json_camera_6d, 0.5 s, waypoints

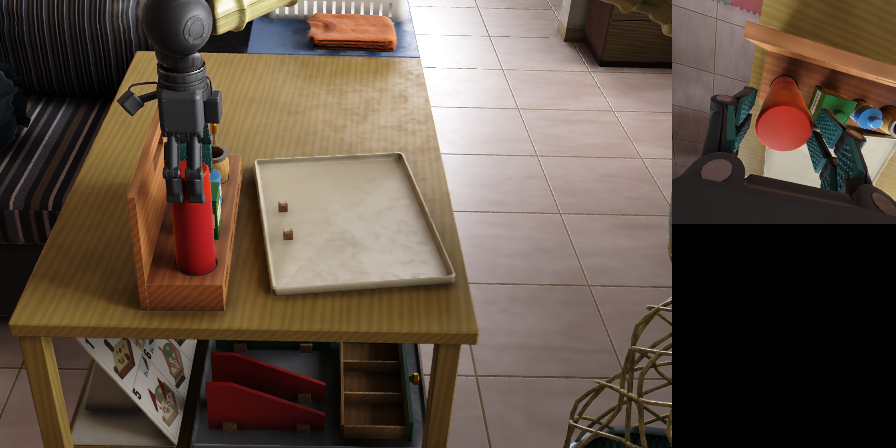R -206 -66 1228, -3 83 56, 2 -56 83, 72. Camera 838, 3 -83 -56
{"arm": {"position": [-0.206, -0.066, 1.228], "rotation": [-1.000, -0.030, -0.001, 0.016, -0.559, 0.829], "gripper": 0.072}}

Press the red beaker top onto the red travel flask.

{"arm": {"position": [-0.205, -0.100, 1.205], "rotation": [-1.000, -0.030, 0.000, 0.016, -0.559, 0.829], "gripper": 0.072}}
